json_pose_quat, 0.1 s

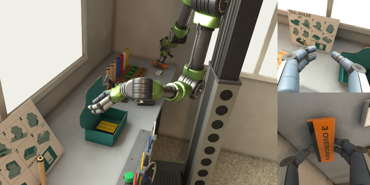R 161 -767 33, 20 -13 -97, 51 86 -1, 45, tips 0 -31 145, 12 31 147, -12 32 147. L 485 410 341, 81 1 -59, 1 -100 -1, 36, tips 0 27 145, 12 -26 146, -12 -26 147. Base. Camera 314 1265 920, 0 -86 -51, -99 -5 9
{"right": {"position": [0.161, -0.767, 0.033], "rotation": [0.112, 0.263, 0.958, -0.035], "gripper": 0.045, "thumb": [0.000, -0.031, 0.145], "index": [0.012, 0.031, 0.147], "middle": [-0.012, 0.032, 0.147]}, "left": {"position": [0.485, 0.410, 0.341], "rotation": [0.006, -0.892, 0.000, -0.453], "gripper": 0.036, "thumb": [0.000, 0.027, 0.145], "index": [0.012, -0.026, 0.146], "middle": [-0.012, -0.026, 0.147]}, "base": [0.000, 0.000, 0.000]}

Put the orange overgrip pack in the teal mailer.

{"right": {"position": [0.189, -0.711, 0.063], "rotation": [0.074, 0.273, 0.958, -0.053], "gripper": 0.030, "thumb": [0.000, -0.022, 0.144], "index": [0.012, 0.024, 0.146], "middle": [-0.012, 0.025, 0.145]}}
